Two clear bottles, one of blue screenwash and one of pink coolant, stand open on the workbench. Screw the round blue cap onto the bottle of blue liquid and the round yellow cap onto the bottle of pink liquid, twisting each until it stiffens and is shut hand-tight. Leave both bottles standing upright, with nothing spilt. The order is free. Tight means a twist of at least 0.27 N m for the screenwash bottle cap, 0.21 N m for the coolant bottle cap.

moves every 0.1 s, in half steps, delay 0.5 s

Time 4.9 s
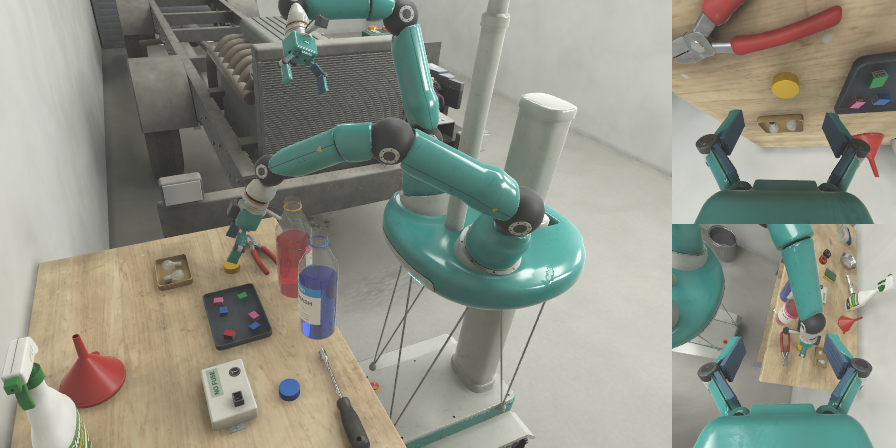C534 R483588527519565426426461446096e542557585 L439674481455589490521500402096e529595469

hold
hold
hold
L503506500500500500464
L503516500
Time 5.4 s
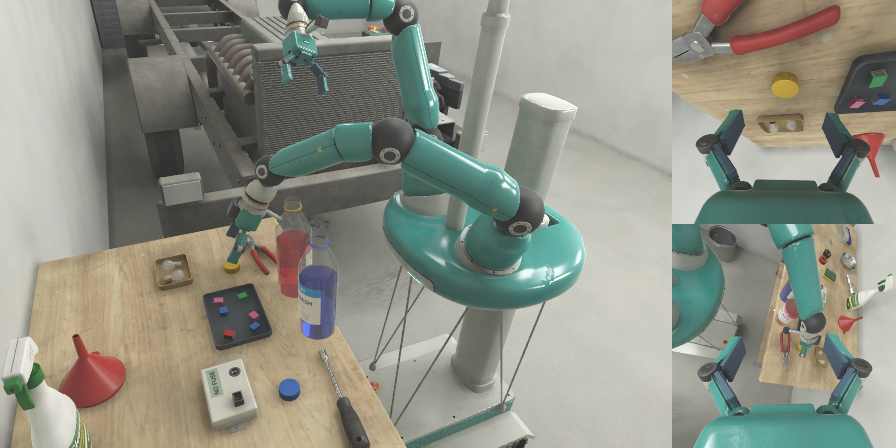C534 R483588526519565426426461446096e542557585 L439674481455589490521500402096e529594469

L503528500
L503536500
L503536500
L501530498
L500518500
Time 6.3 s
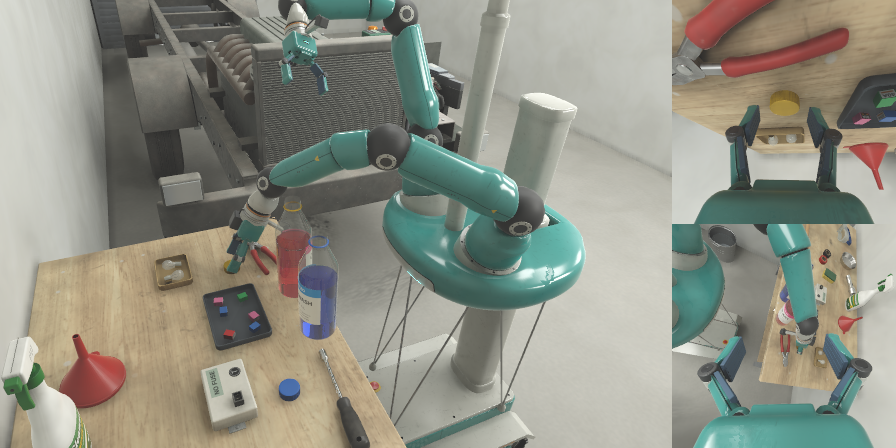C534 R483588526519565426426461446096e542557585 L440683481455589490521500402060e528598469

L502496501500500500470
hold
hold
hold
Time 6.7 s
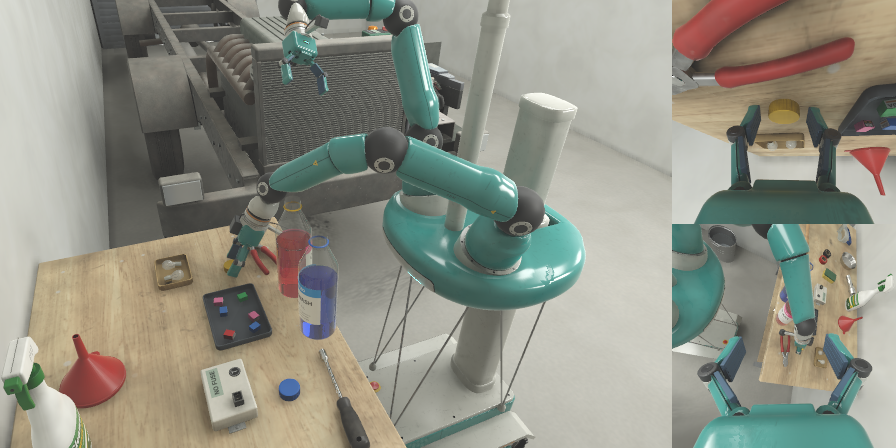C534 R483588526519565426426461446096e542557585 L439685480455589490521500402060e527600469

hold
hold
R498506499501502498500 L502490501500498500500
R495522493501504496500 L502472501503494500500
R486548486498508490500 L501444498509486502500
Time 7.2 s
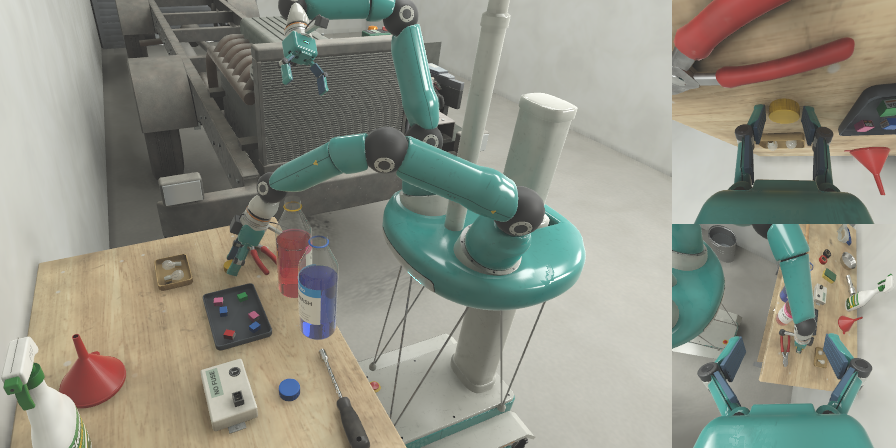C534 R483588526519565426426461446096e542557585 L439685481455589490521500402041e527599469

R477576478496512483500 L503412497513474503500
R472598471492516478500 L512392495517464504500
R469608469488516477500 L522384489523456504500
R468610466485514477500 L531384484524452502500
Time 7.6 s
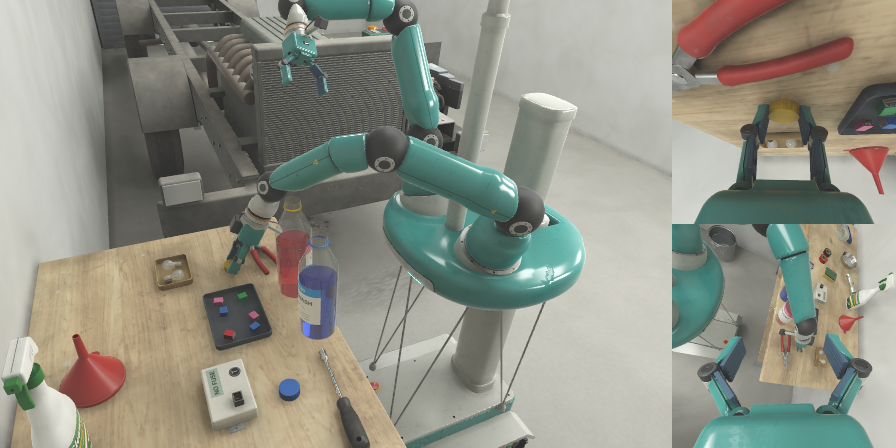C534 R483589526519565427425462446096e542557585 L440684481455589490522500402038e527599469

R472610461485514477500 L538386479521450499500
R479608454487512479500 L542388478515448497500
R485604446485510480500 L545390477511446493500
R493598437485508480500 L549394476505444491500
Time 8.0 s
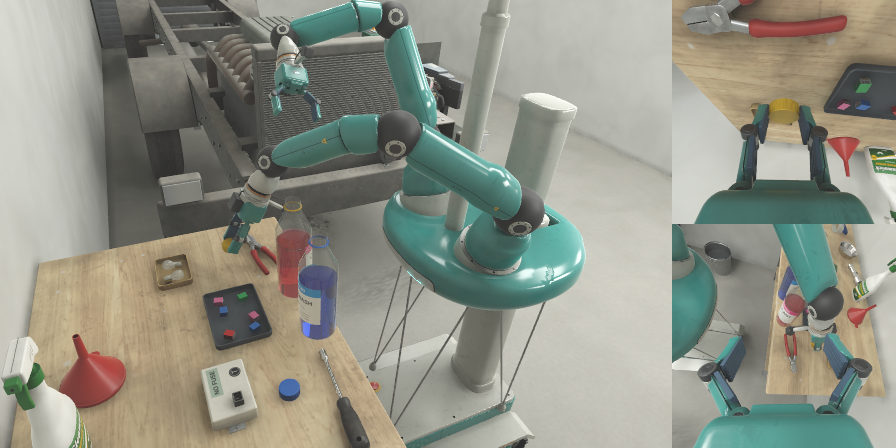C534 R477607521521559422416470455096e536558584 L441665480455589490542512410038e532590468

R499596429487506481500 L550398474498444490500
R505592421490504484500 L560408469489446488500
R509588417492504485500 L572424463480448483500
R512574416493504486500 L581450458477460481500
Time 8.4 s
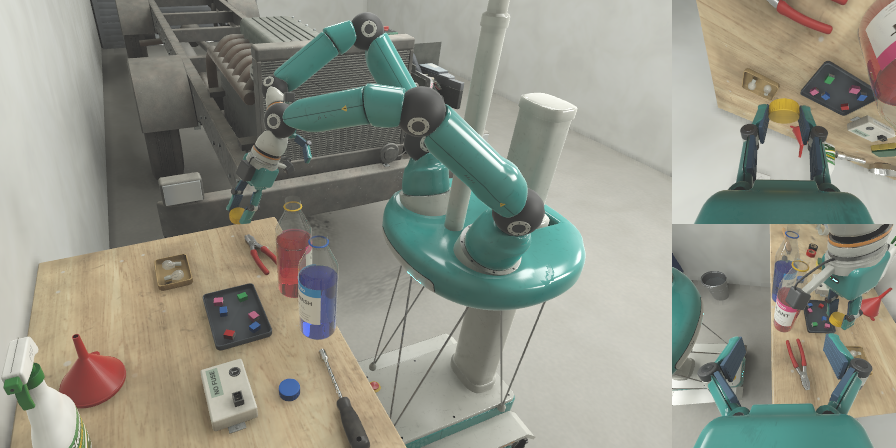C534 R472631511523546414408481465096e520566581 L449641475459590487572523434038e541578466

R515556419496504489500 L583478460478478482500
R515534432499504492500 L569496464483492486500
R514516452501502496500 L549502476490498490500
R507504472 L525500489
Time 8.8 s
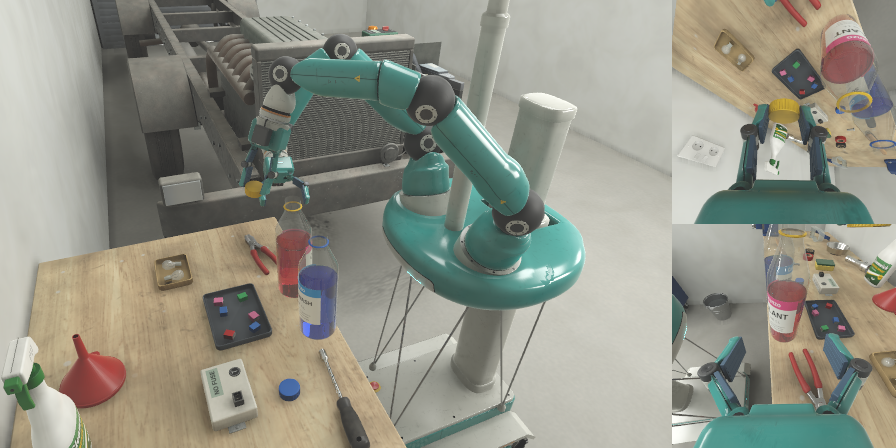C534 R472653496525535410405492470096e503578574 L461621470474592470593516468038e546573469

R503498490500500500500 L510500498
hold
hold
hold
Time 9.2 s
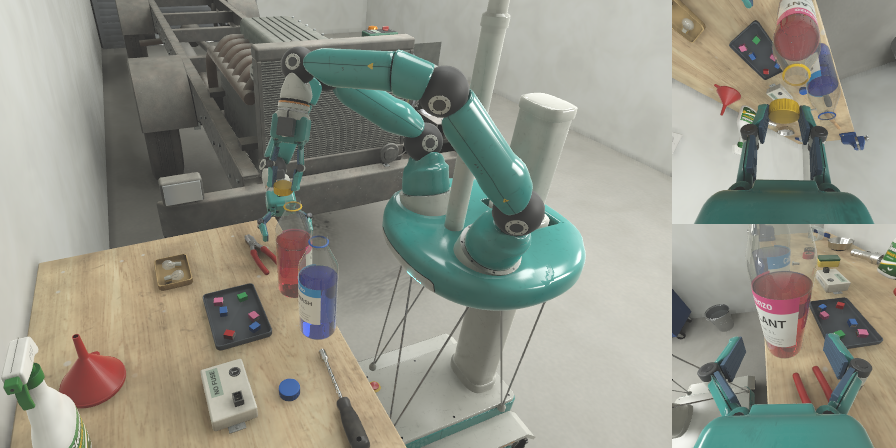C534 R475664480526531409404500473096e493588563 L477616462489589455598502480038e551569468

hold
hold
R502496501
R502494501
hold
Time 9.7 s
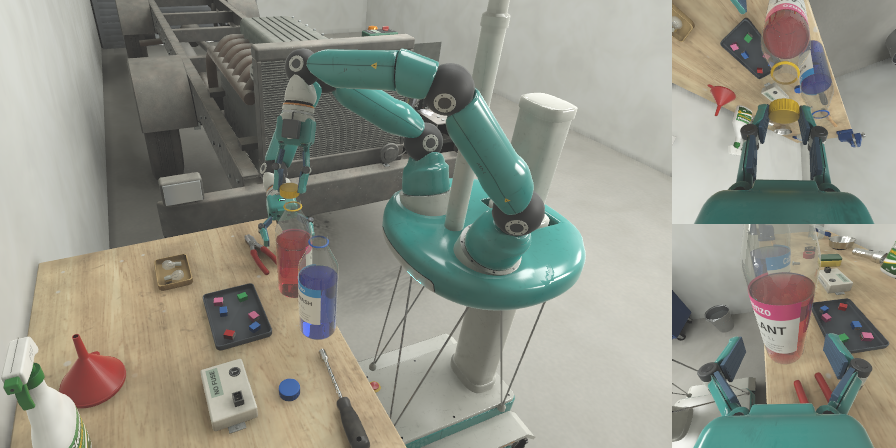C534 R476665478526532409404500473096e493589560 L479617461491589455598500480038e553567467

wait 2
R504500493 L502500507
R506502484 L506504515
R509504471 L506510521
R512506461 L506512521
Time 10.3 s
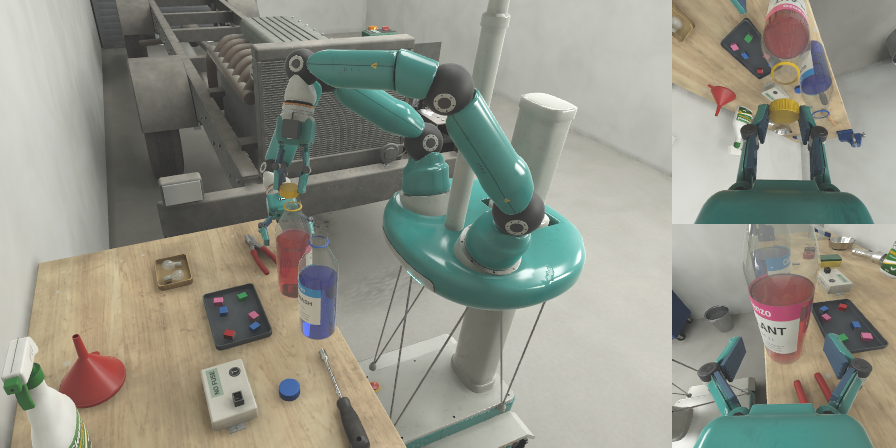C534 R476664478526532409404500473096e493589561 L479617461491589455598500480038e553567467

R514506455 L504516514
R513506456 L503516505
R511504462 L502512501
R508502468 L502510501
R508502478 L502508501
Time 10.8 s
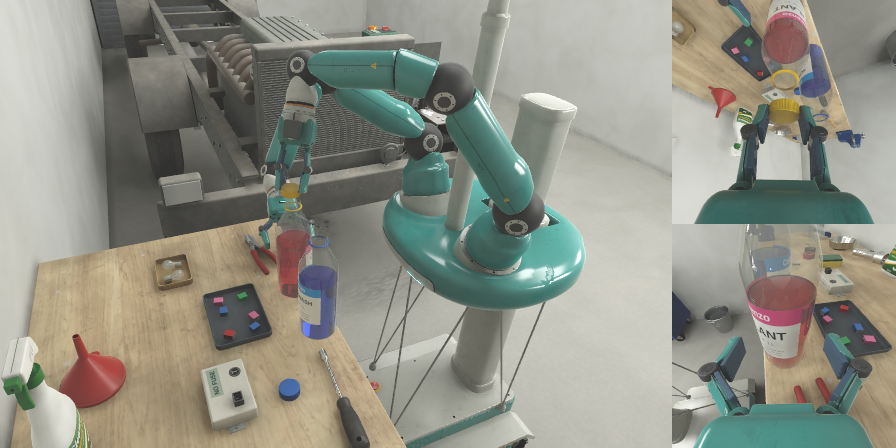C534 R477665474526532409404500473096e493589558 L479618464491589455598500480038e553567468

R506500487 L502506501
hold
L503500500
hold
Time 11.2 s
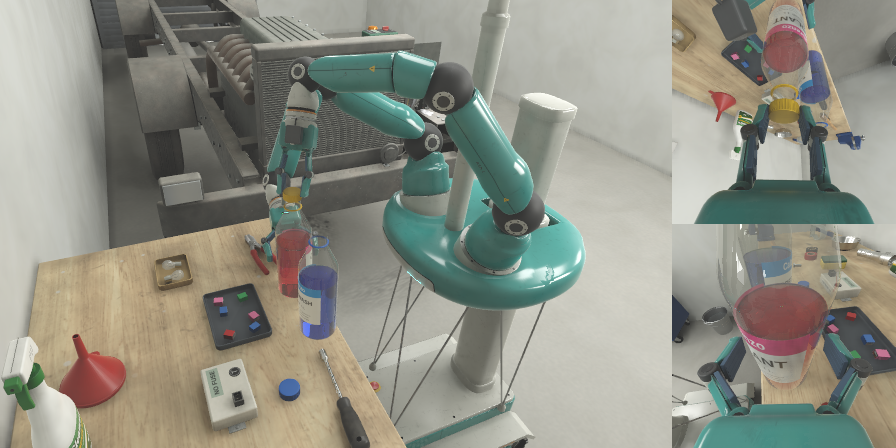C534 R479667465526532409404500473096e492591551 L480622465491589455598500480038e553567469

hold
hold
R500498500500500500471 L500500500
L500504500
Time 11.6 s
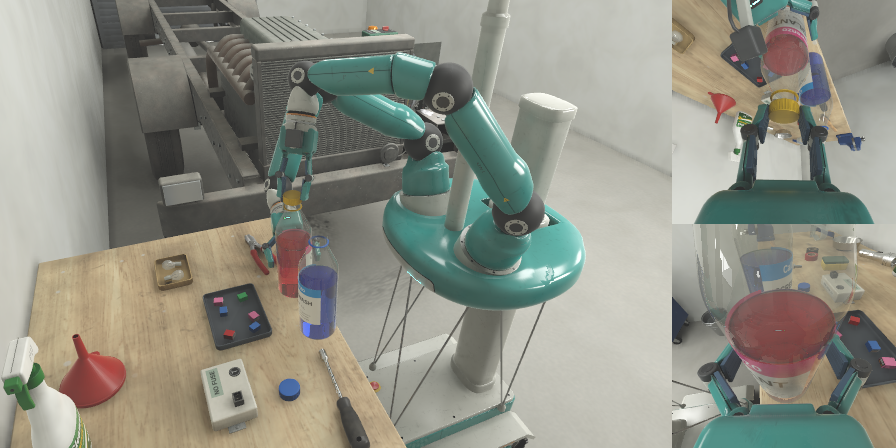C534 R480668461526532409404500473096e493592549 L480624465491589455598500480038e553567468

L502506501
hold
L502500501
hold
